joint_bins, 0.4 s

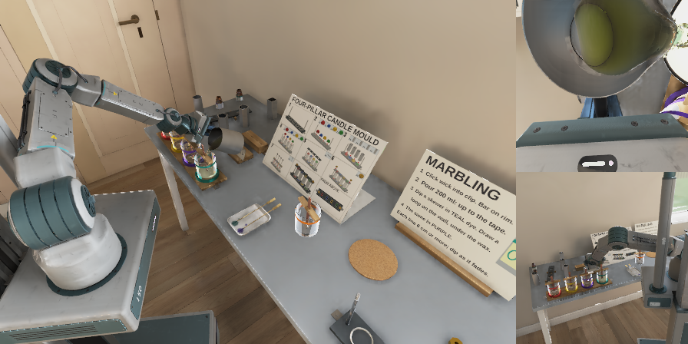R joints -111 71 -49 98 21 -8 -42, 331 617 129, 67 47 -58, -50 -29 -82, 14. Torso joints 604. Base. Camera 411 -413 784, 6 76 -65, 99 -10 -2

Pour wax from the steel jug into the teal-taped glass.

125 130 125 128 130 129 129 1 128 128 128 128
